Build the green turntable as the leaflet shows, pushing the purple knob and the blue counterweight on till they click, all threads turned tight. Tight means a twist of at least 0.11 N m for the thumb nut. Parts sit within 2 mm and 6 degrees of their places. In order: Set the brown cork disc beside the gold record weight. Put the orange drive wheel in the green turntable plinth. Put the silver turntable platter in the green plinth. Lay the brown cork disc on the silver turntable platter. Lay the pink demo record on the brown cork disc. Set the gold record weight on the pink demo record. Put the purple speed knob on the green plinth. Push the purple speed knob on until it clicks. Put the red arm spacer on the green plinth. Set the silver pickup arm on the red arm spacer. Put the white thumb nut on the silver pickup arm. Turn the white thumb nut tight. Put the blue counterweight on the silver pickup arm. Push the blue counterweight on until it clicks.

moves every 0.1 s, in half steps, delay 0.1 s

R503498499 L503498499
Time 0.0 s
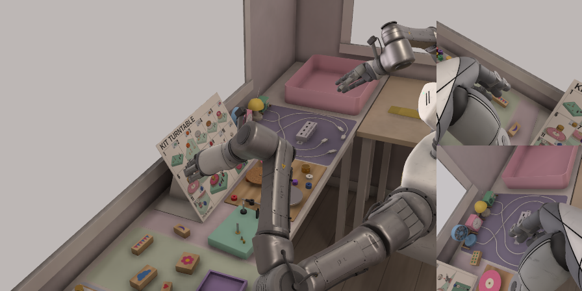C531 R588691661417556498521535591104t509490633i525612635m507613635r489613631e687673689 L482692550497567574595480522104t509510633i525388635m507387635r489387631e522708447

R503496499 L503496499
R502488501e497490501 L503488499e499490502
R502478501e500478500 L503476499e499478502
R503468499e500468500 L504466499e499468502
R504458499e497464501 L504460499e497462503
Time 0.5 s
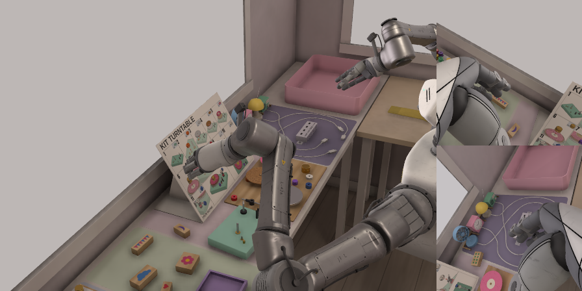C531 R588687661417556498521535591104t509490633i525612635m507613635r489613631e687671689 L482689550497567574595480522104t509510633i525388635m507387635r489387631e522705447

R503450499e496458501 L502450501e497454503
R503452499e496460501 L502450501e497456503
R503458499e497462501 L503456499e497462503
R502460501e497462501 L501460498e499462502
R502458501e497460501 L501458498e500460500
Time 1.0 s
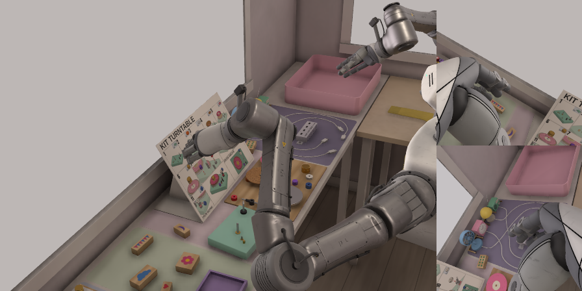C531 R588675661418557498522535591104t509490633i525612635m507613635r489613631e687660689 L483677550497567574595480522104t509510633i525388635m507387635r489387631e521694448

R503458499e497460501 L503458499e499460502
R503458499e498460499 L504456499e497460501
R503460499e498462499 L503458499e497462501
R503460499e497462501 L503460499e497464501
R503462499e499462502 L503462499e499464502
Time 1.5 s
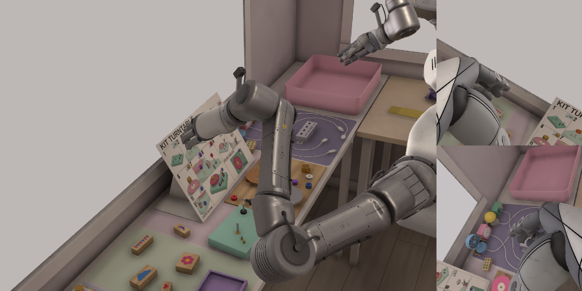C531 R588664661418557498522535591104t509490633i525612635m507613635r489613631e687649689 L482666550497567574595480522104t509510633i525388635m507387635r489387631e521682448

R502460501e497462501 L503460499e499462502
R502460501e497462501 L503460499e499462502
R503460499e497460501 L503458499e497460501
R503460499e500460500 L503458499e497460501
R503460499e500462500 L503458499e497462501
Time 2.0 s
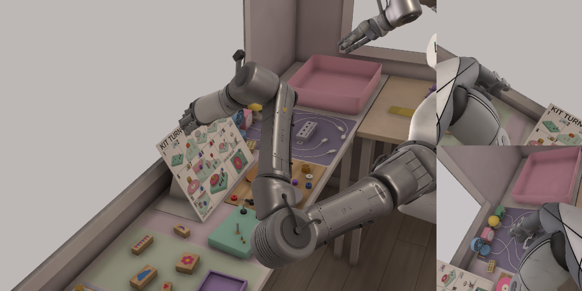C531 R588653661418556498521535591104t509490633i525612635m507613635r489613631e687638689 L482655550497567574595480522104t509510633i525388635m507387635r489387631e521672447

R504460499e497464501 L503462499e497464501
R504460499e497462501 L502460501e497462501
R503460499e497460501 L504460501e497460501
R502458501e497460501 L504458499e499460502
R502462501e499460502 L503460499e500462500
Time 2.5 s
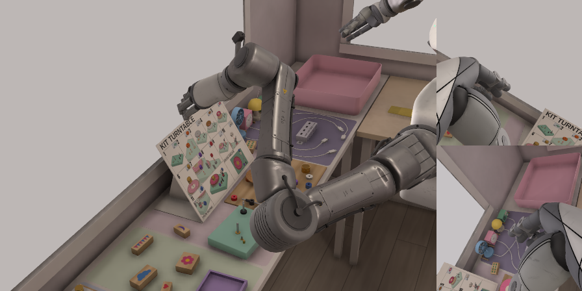C531 R588642661418557498522535591104t509490633i525612635m507613635r489613631e687627689 L482644550497567574595480522104t509510633i525388635m507387635r489387631e521661448

R503470499e502462501 L503468499e500468500
R503480499e500474500 L503480499e500480500
Re497490501
R503496499
hold
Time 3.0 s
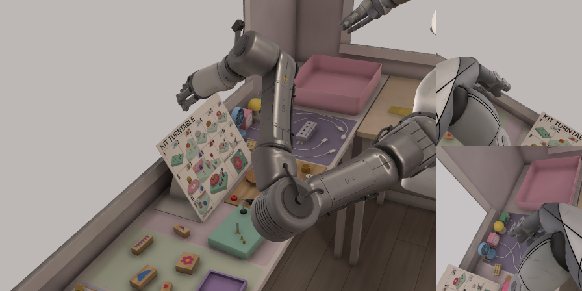C531 R588637661418556498522535591104t509490633i525612635m507613635r489613631e687619689 L482639550497567574595480522104t509510633i525388635m507387635r489387631e522654447

hold
hold
B500502500
B499510500
B499523499
B499535498
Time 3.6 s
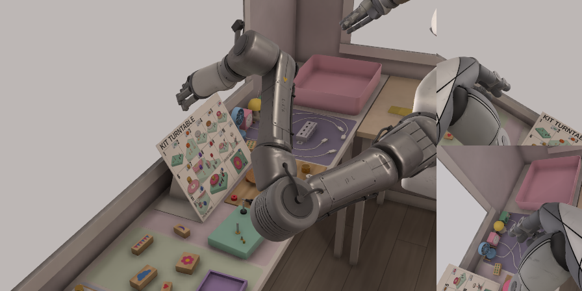C531 R588637660417556498521535591104t509490633i525612635m507613635r489613631e686619688 L482639549497567574595480522104t509510633i525388635m507387635r489387631e521654446

R494494486 B498546498
B497554498
B497560498
L505496497 B497562497
B497562497
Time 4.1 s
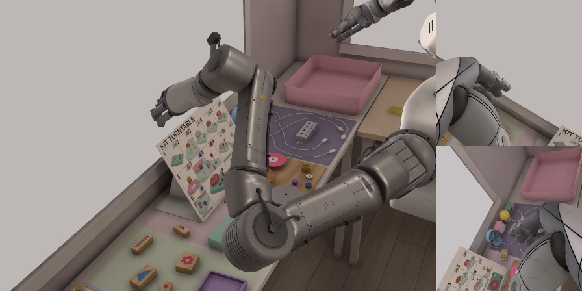C531 R574637638418556498522535591104t509490633i525612635m507613635r489613631e673619666 L468639528498567574596480521104t509510633i525388635m507387635r489387631e506654425

B497560498
B498555498
B498547498
B498537499
B499525499
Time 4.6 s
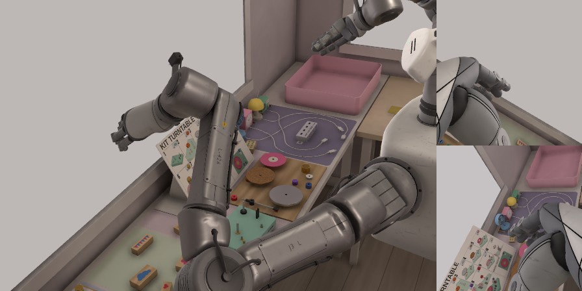C531 R558637612418557500523534591104t509490633i525612635m507613635r489613631e658620640 L450639503498566575596479520104t509510633i525388635m507387635r489387631e488654400

B499513499
hold
hold
hold
hold
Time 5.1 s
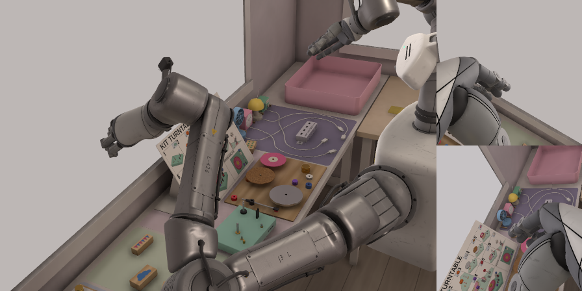C531 R556637607417556500523535591104t509490633i525612635m507613635r489613631e655620634 L448639498498567574596480520104t509510633i525388635m507387635r489387631e484653395

hold
hold
hold
hold
hold
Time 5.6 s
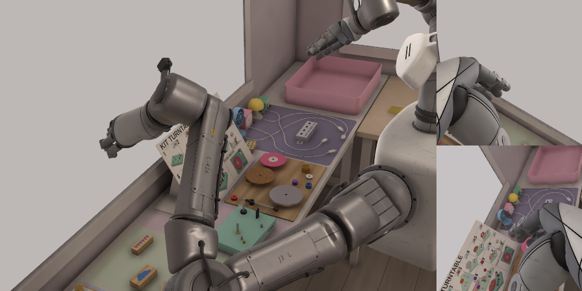C531 R555637607418557500523535591104t509490633i525612635m507613635r489613631e655619634 L447639498498567575596480520104t509510633i525388635m507387635r489387631e485654394

hold
R501500496
R500504492496498499500
R499512483490494497500
R498520474483490495500
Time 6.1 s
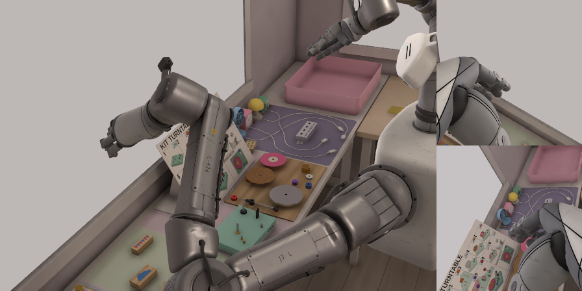C531 R555637606418557498523536591104t509490633i525612635m507613635r489613631e654620634 L447639498498567574596480520104t509510633i525388635m507387635r489387631e485654395

R497528463475488494500
R496532451469486492500
R498532439461484492500e483524514
R500532427452482492500e483530516
R502528419445480489500e485534516
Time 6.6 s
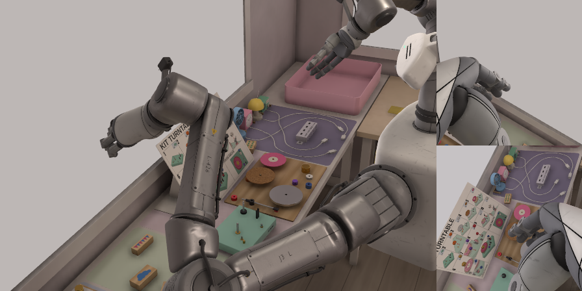C531 R554645594423558475516557581104t509490633i525612635m507613635r489613631e652623636 L447639498498567574596480520104t509510633i525388635m507387635r489387631e485654395

R504516411437480489500e485536516
R508500406426484490500e485544516
R508482408418486489500
R507462418412490487500
R501440435406496486500
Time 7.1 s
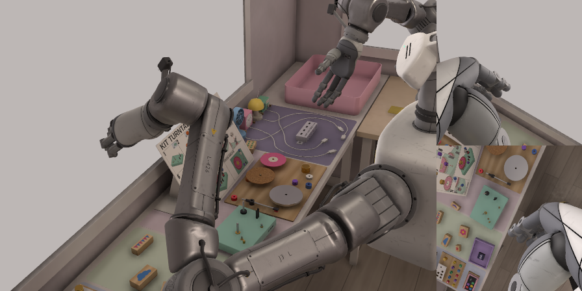C531 R555647568434535433514593535104t509490633i525612635m506613635r489613631e648633640 L447639498498567575596480520104t509510633i525388635m507387635r489387631e485654394

R494422458398502483500
R482408490393508481500
R469402526389514478500e501586511
R456408566386520475500e511586505
R445422609386526471500e514586502
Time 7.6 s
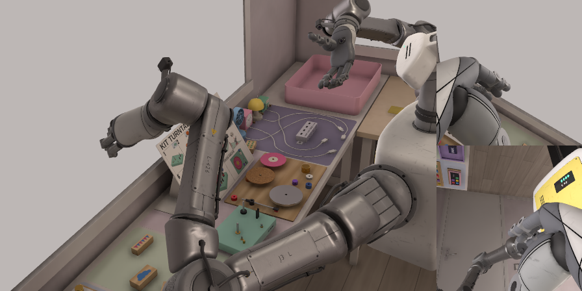C531 R550623560431478431529579445104t509490633i525612635m506613635r489613631e646650643 L447639498498567575596480520104t509510633i525388635m507387635r489387631e485654394

R435440641388532469500e516588497
R429464667393538467500e514582494
R429496681400542465500e518574491
R435534681407544461500e518566489
R444574673414544452500e516558488
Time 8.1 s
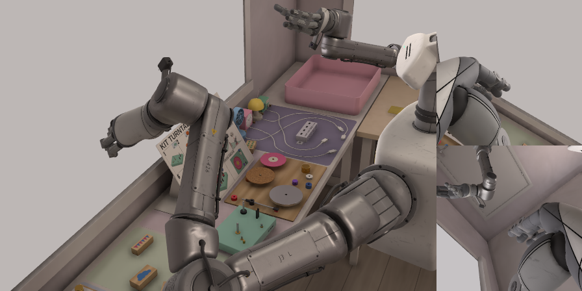C531 R531609602408462493513487402104t509490633i525612635m506613635r489613631e651669642 L447639498498567574596480520104t509510633i525388635m507387635r489387631e485654394

R456618662422540447500e517560486
R477656654432538443500e529562482
R507688653444538443500e541562475
R542710647461536444500e549560469
R572714633472530447500e557556463
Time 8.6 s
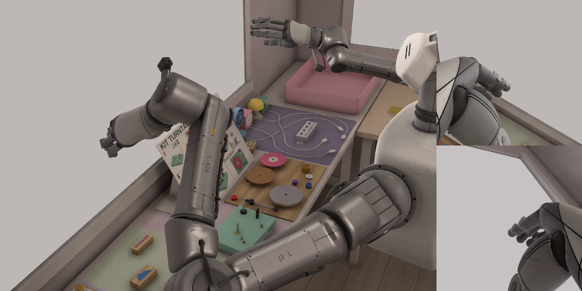C531 R522646648409520536460435435104t509490633i525612635m506613635r489613631e660681638 L447639498499567575596480520104t509510633i525388635m507387635r489387631e485654394

R593702604477522451500e561550460
R605688574479514454500e558538461
R610670549481508459500e558528461
R609646527482502465500
R606624510482498471500
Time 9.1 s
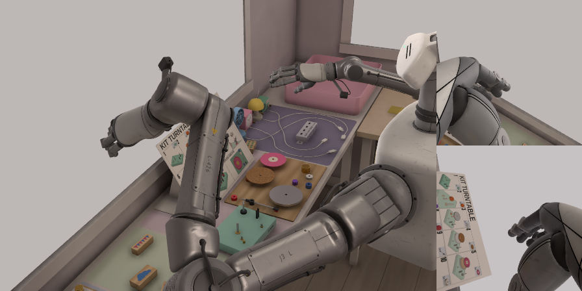C531 R547701674434563541425449458104t509490633i525612635m506613635r489613631e677693627 L447639498498567575596480520104t509510633i525388635m507387635r489387631e485654394

R600602495484494478500e547500469
R590584488484494483500e542494473
R580564485487494488500e537494476
R568550483490492493500e529496480
R555536484491494495500e524494484
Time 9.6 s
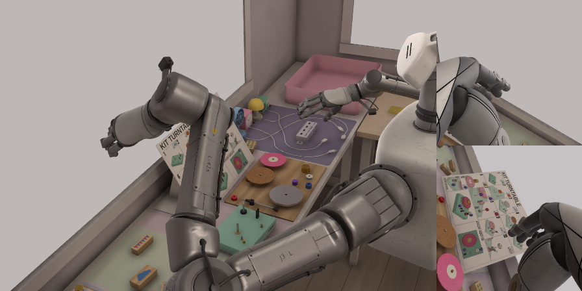C531 R573728672445579527419457461104t509490633i525612635m506613635r489613631e690694618 L447639498498567574596480520104t509510633i525388635m507387635r489387631e485654394

R544524486493496496500e518492489
R533516489495496496500e511494493
R519508493e505496497
R508502496
hold
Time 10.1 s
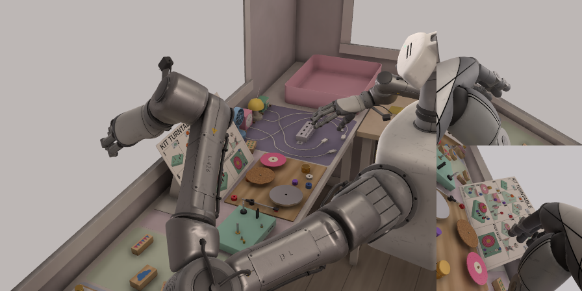C531 R583735669446582520419456460104t509490633i525612635m506613635r489613631e695693614 L447639498498567574596480520104t509510633i525388635m507387635r489387631e485653394

R503498499
hold
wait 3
R501496496
hold
hold
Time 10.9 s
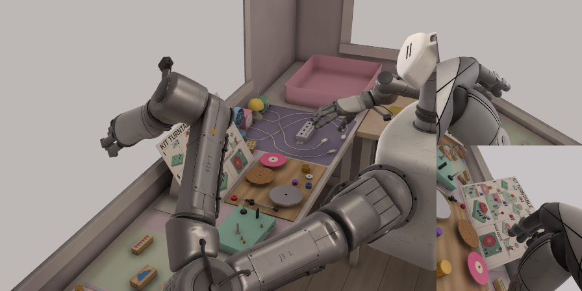C531 R584735669446582520419457461104t509490633i525612635m506613635r489613631e695693614 L447639498498567574596480520104t509510633i525388635m507387635r489387631e485654395

R506512502501494504500
R509530505503488511500
R512544508505484518500
R515552511508482521500
R515556511508480521500
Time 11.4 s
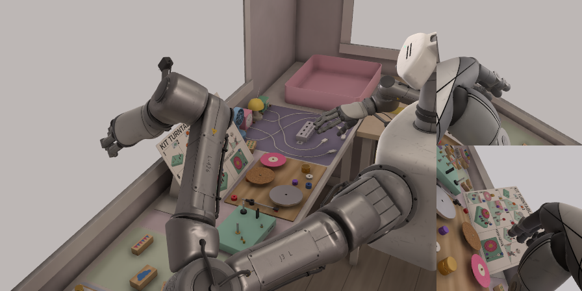C531 R585742670437575517428450452104t509490633i525612635m506613635r489613631e691704612 L447639498498567574596480520104t509510633i525388635m507387635r489387631e485654395

R515556511508480521500
R514554510508480521500e441542509
R514552510507482519500
R510540507506486514500
R507526504503490509500
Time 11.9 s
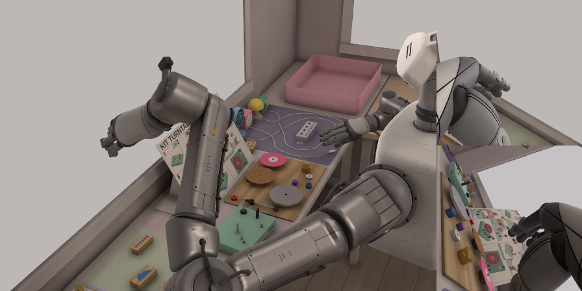C531 R588757673420560509449442437104t509490633i525612635m506613635r489613631e677719611 L447639498498567574596480520104t509510633i525388635m507387635r489387631e485653394

R506512502501494504500
hold
hold
hold
R504476501501510496500
